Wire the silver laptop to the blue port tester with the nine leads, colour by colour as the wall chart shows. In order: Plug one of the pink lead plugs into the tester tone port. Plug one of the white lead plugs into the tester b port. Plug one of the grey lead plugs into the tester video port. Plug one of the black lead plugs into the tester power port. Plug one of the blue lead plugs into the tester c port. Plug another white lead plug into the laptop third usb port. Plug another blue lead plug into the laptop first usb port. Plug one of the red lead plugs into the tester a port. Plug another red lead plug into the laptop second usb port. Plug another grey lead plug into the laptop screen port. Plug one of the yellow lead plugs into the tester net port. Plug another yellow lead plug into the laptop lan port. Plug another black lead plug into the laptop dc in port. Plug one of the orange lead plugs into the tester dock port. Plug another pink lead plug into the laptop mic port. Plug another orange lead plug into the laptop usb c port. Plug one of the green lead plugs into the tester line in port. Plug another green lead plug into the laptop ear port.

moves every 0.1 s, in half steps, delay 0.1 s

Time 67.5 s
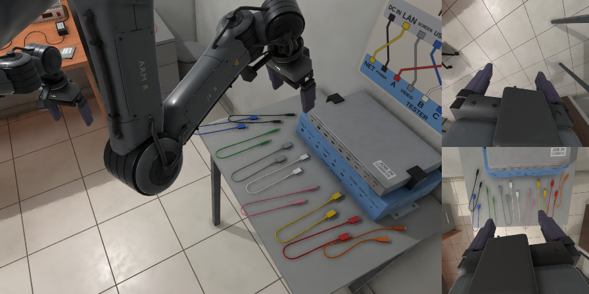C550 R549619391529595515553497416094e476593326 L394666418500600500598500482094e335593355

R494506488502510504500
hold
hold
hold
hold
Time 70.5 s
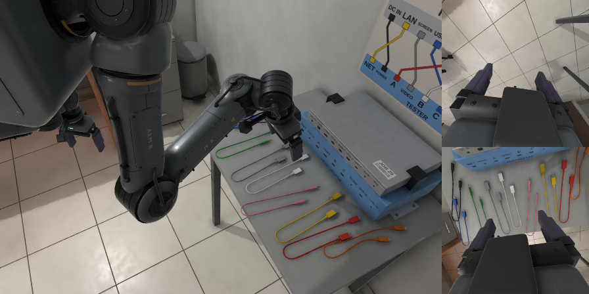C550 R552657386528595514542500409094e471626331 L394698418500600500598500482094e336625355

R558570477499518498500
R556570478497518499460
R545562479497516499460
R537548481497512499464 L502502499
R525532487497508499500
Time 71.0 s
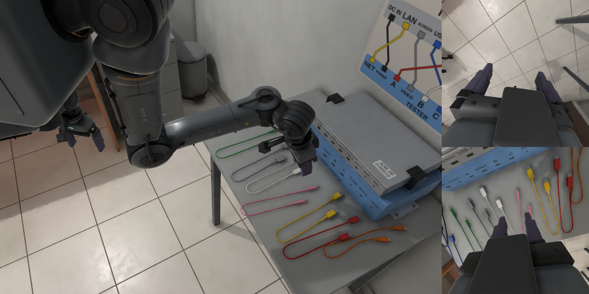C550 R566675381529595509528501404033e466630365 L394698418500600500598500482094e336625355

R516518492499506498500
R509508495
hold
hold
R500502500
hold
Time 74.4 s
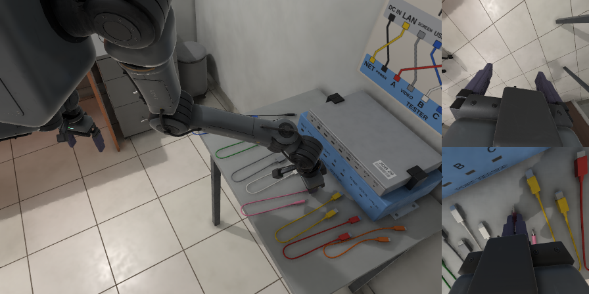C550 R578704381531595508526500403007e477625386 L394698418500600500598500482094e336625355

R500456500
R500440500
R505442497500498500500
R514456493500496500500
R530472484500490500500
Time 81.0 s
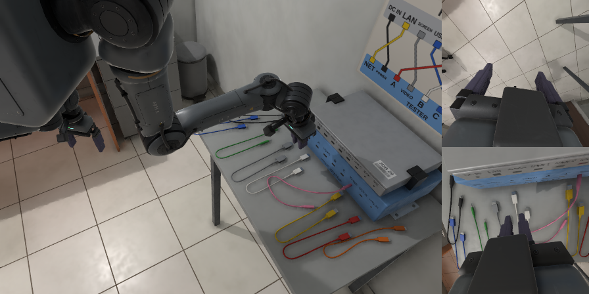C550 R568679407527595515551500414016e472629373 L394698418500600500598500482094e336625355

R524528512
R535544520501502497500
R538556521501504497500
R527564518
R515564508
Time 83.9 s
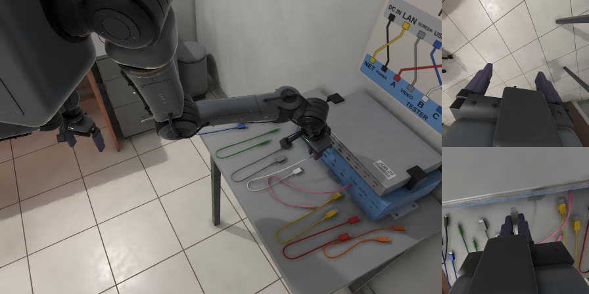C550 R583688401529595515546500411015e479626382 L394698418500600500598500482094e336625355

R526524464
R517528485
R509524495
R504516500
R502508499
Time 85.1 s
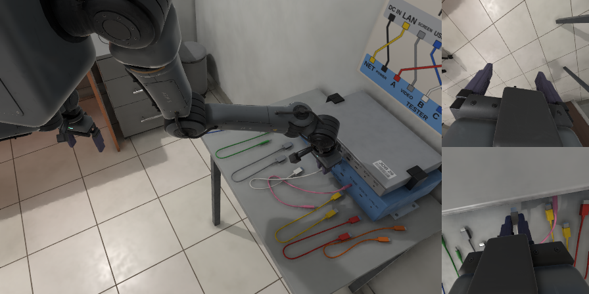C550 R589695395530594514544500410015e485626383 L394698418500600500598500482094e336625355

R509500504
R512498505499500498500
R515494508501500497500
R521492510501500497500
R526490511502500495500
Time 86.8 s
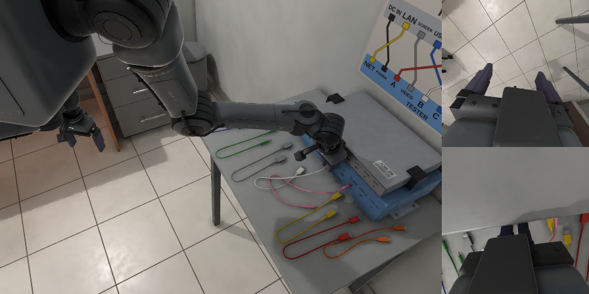C550 R593695397530594514544500410015e489625384 L394698418500600500598500482094e336625355

R494500497500500500508
hold
hold
hold
hold
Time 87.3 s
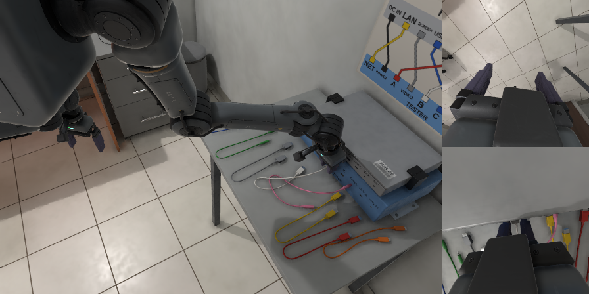C550 R592695396530594514544500410023e488625384 L394698418500600500598500482094e336625355

R500492500
R497476499
R486466503
R472464510499498503500
R456470525499496503500e467506492
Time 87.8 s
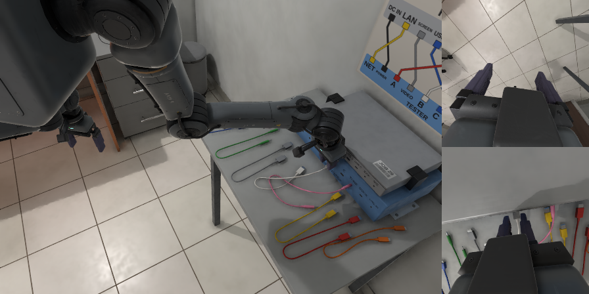C550 R590689397530594514544500410023e486626383 L394698418500600500598500482094e336625355

R441478542498494501500
R428482553498492501500
R422484554499492503500
R426484552501492502500
R430486552501492502500
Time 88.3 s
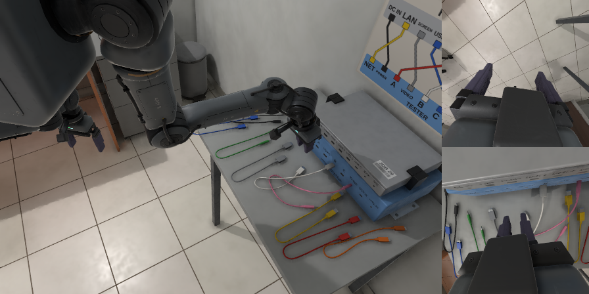C550 R571683409527595515550500413023e474628378 L394698418500600500598500482094e336625355

R434488547499492503500
R447488536498494501500
R464490526500496500500
R479494515501496502500
R489498510e499500503
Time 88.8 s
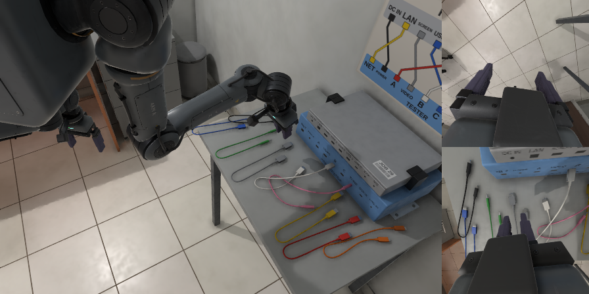C550 R557680419526595517555500416023e468629370 L394698418500600500598500482094e336625355

R496500505e498500505
R498500501e499500503
hold
hold
hold
R510514506500502500506
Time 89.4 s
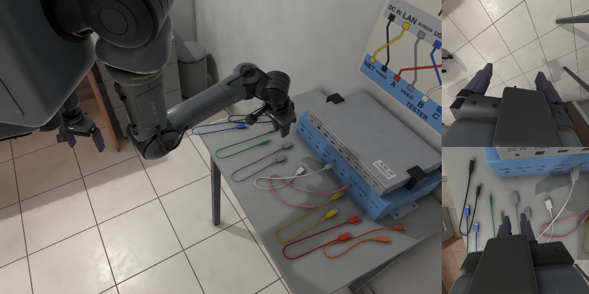C550 R556679420525595517555500417023e468629371 L394698418500600500598500482094e336625355

R523528513
R533542521501504497500
R539556523502506495500
R527566518
R515566508
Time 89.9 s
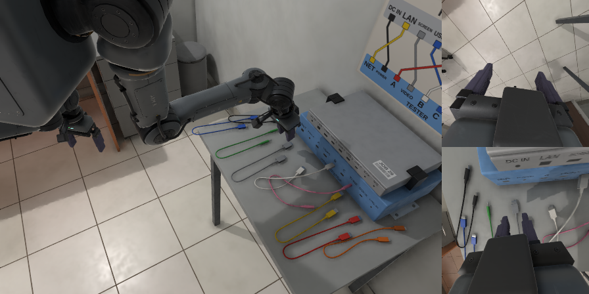C550 R563689424527595516553500415029e468627381 L394698418500600500598500482094e336625355

R505556502
R502544499
R500530500
R500518500
R502508499
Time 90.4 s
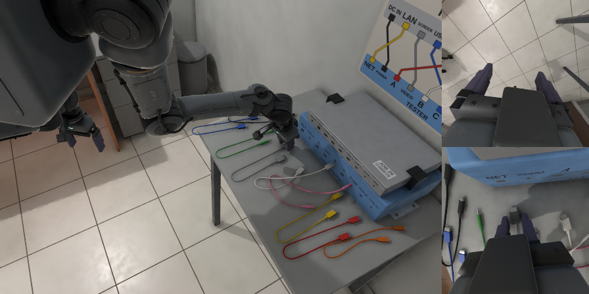C550 R564703425528595517552500415029e470625385 L394698418500600500598500482094e336625355

R502504499
hold
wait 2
R500500500500500500471
hold
hold
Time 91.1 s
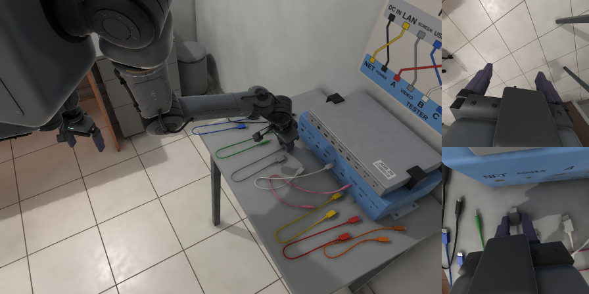C550 R564704425528595517552500415029e470625385 L394698418500600500598500482094e336625355

hold
hold
hold
R500490500
R500470500
R501450497
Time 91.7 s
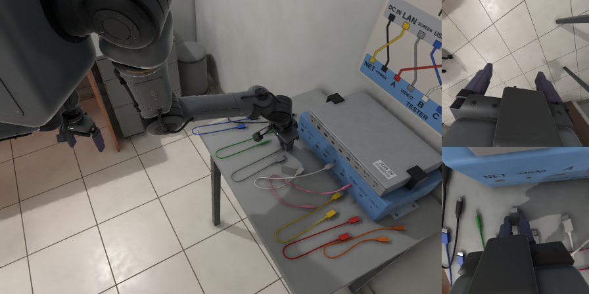C550 R564703425528595517552500415019e470625385 L394698418500600500598500482094e336625355

R503434496
R512438485501502502500
R528458467500504500500e518504491
R543480448500506500500
R550496440500508500500
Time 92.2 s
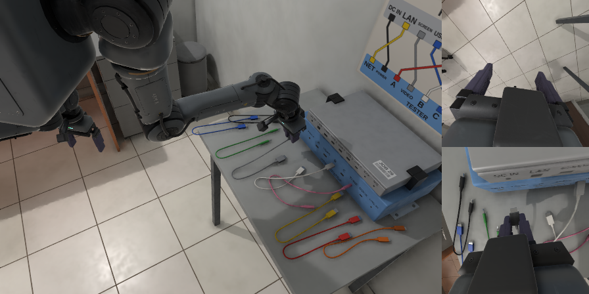C550 R568689421528595516551500414019e471627382 L394698418500600500598500482094e336625355

R553502437500508500500
R549502439500508500500
R542510451500508500500
R532524470
R519530488499502498500
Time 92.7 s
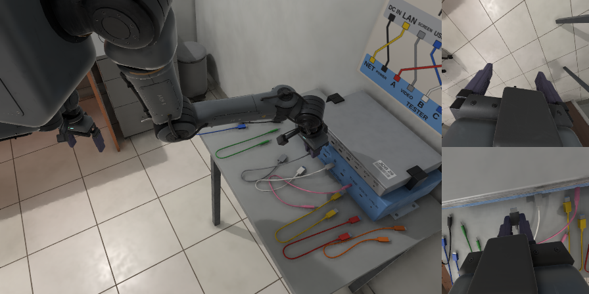C550 R581689405529595515544500410019e479627381 L394698418500600500598500482094e336625355

R510524497
R504516500
hold
hold
hold
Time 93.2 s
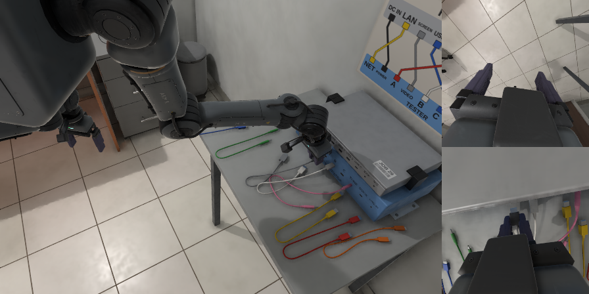C550 R584695404530594514544499410019e482626383 L394698418500600500598500482094e336625355

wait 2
R504500503
R509502504499500503500
R510500506
R509498504
R512498505
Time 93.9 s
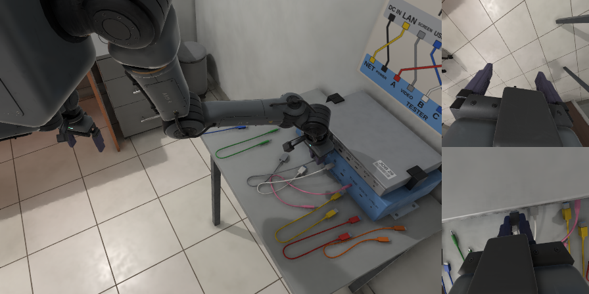C550 R586695405529595513544500410019e484626383 L394698418500600500598500482094e336625355

R515496508501500497500
R521494510
R526490511502500495500
R529490512
R531488511503498492500
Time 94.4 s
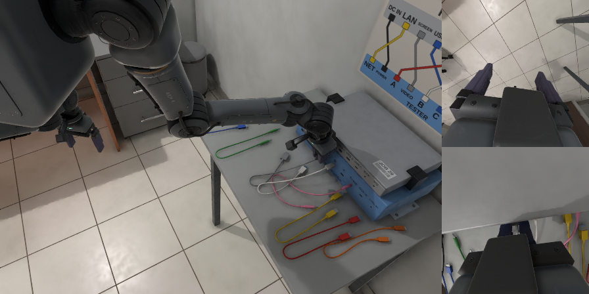C550 R588695406528595514544500410019e487625384 L393698417500600500598500482094e336625355

R525488510
R522488509
R511494503501500497500
R500498500500500500500
R496500497500500500500
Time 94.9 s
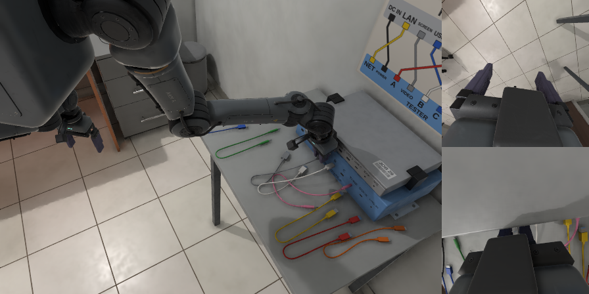C550 R588695406528595514544500410019e488625384 L393698417500600500598500482094e336625355

R496502497
hold
hold
hold
R495502498499500503510
R494502497499500503508
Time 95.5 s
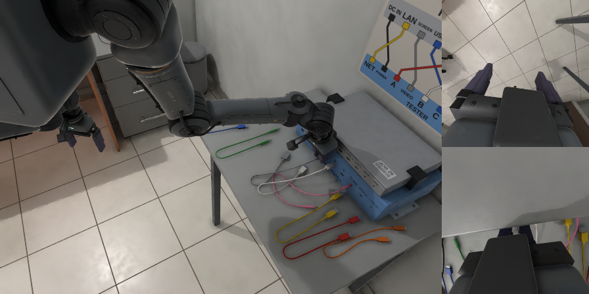C550 R588695406529595514544500410019e487625384 L394698418500600500598500482094e336625355

hold
hold
hold
hold
R500488500
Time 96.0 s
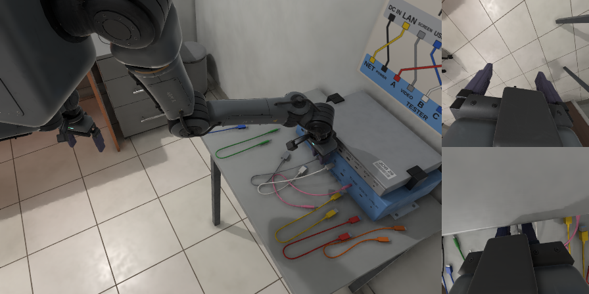C550 R588695406528595514544500410027e487625384 L394698418500600500598500482094e336625355

R497468499
R488452495
R478444491
R471450506500504500500e483508480
R471470535500508500500
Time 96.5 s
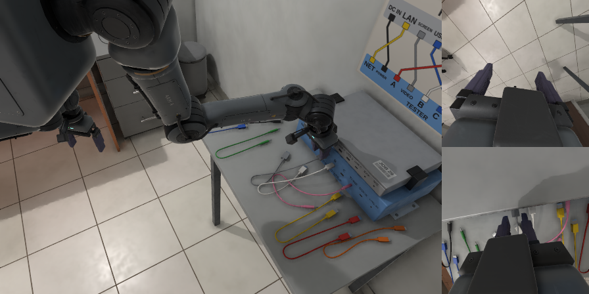C550 R585685405528595514544500410027e484627379 L394698418500600500598500482094e336625355

R473486566500512500500
R472494586498516501500
R471496596498518501500
R468498600501518502500
R468498600501518502500
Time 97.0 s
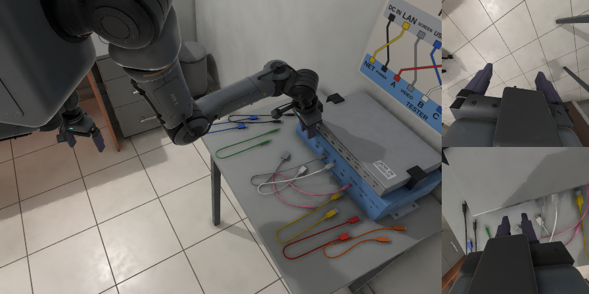C550 R577681423530595509532499405027e485626381 L394698418500600500598500482094e336625355

R468496600500518500500e509472565
R469496597500518500500
R467496598500518500500
R472496586500516500500
R477496573501514502500
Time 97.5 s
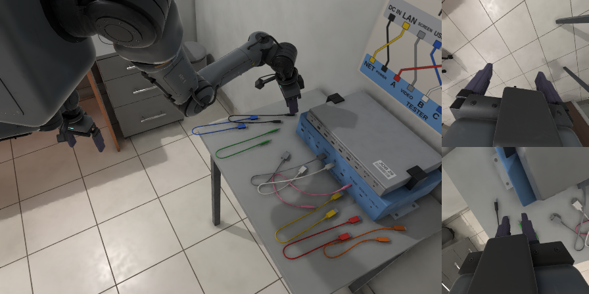C550 R568680450531595504514500401027e487618399 L394698418500600500598500482094e336625355

R484498551500510500500
R490498532500506500500
R493500517
hold
hold
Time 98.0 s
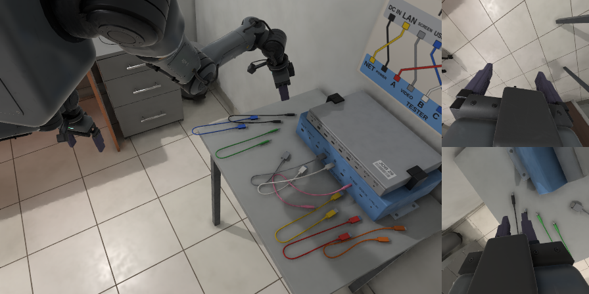C550 R563679463531595501506500400027e488611409 L394698418500600500598500482094e336625355

hold
hold
R500500500500502500500
hold
hold
R492510484500500500493
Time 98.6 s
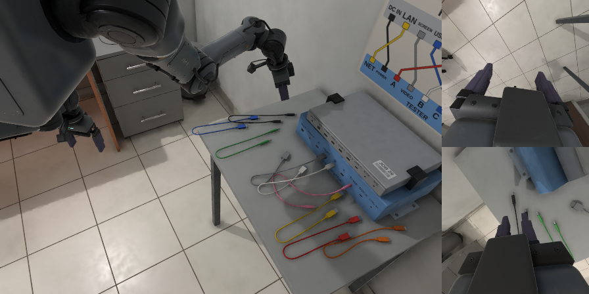C550 R563679464530595501505500400027e488611409 L394698418500600500598500482094e336625355

R483520471501502497500
R476540463501504497500
R478556466499504498500
R490566480
R497570495
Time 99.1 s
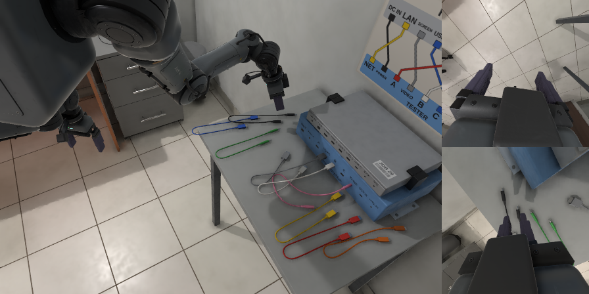C550 R559688456532595501503500400020e482616403 L394698418500600500598500482094e336625355

R500562500502500499500
R500548500
R500532500
R500520500
R501510502
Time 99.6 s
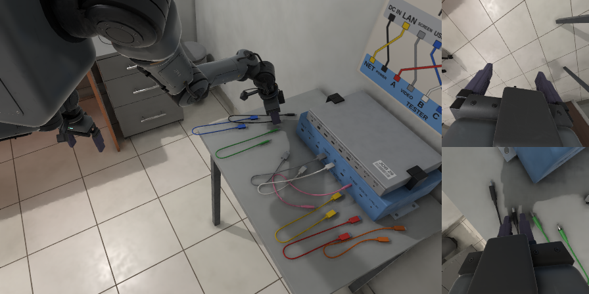C550 R559703455532595501503500400020e484617402 L394698418500600500598500482094e336625355

hold
R500500500
hold
hold
hold
R500502500500500500480
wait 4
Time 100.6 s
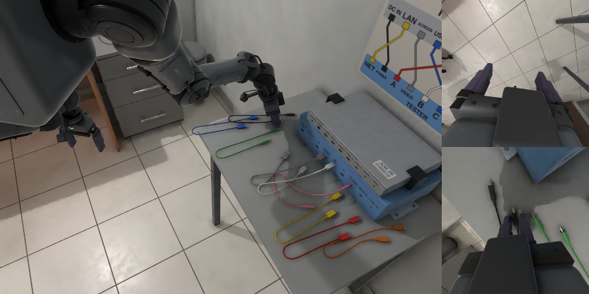C550 R559704455532595501503500400020e484616403 L394698418500600500598500482094e336625355

hold
R498490501
R498470501
R500446500500496500500
R501422497500490500500
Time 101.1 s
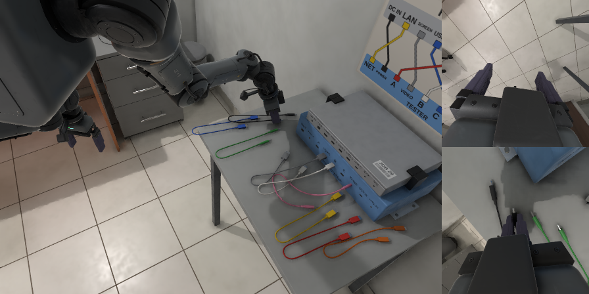C550 R558701455532595501503500400010e483617402 L394698418500600500598500482094e336625355

R501406497500486500500
R501400497498484501500
R501412497498484501500
R501440497498488501500
R500462496498492501500
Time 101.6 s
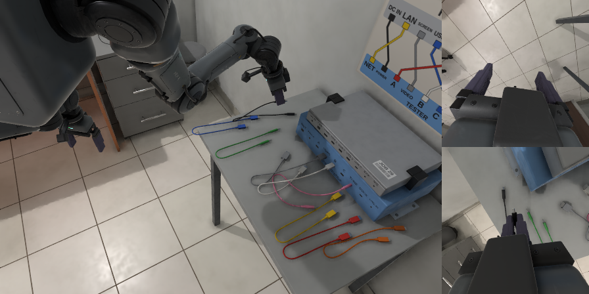C550 R559677455532595506516500401010e482619399 L394698418500600500598500482094e336625355

R500468496500494500500
R505462497502494499500e501492515
R507460496502494499500e460466561
R506466477498490501500e444458570
R507470449496482500500e456464550
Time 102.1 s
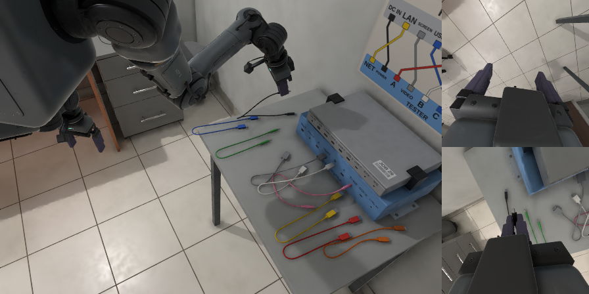C550 R560666453532594509523502403010e480616404 L394698417500600500598500482094e336625355

R520486420497480499500e472482524
R524512407497482499500e490508489
R527536412497484499500
R526550424500484500500
R523560441500488500500
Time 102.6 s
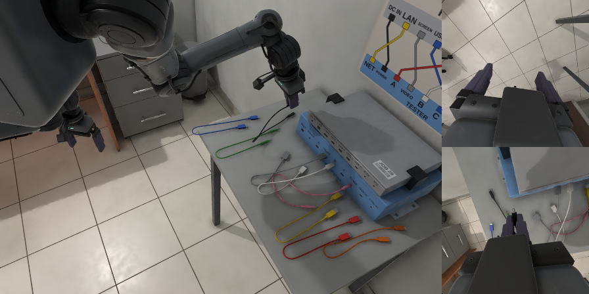C550 R564666434530595512539500408010e474615406 L394698418500600500598500482094e336625355

R522568459
R518574475
R517576485
R515570490
R516560496
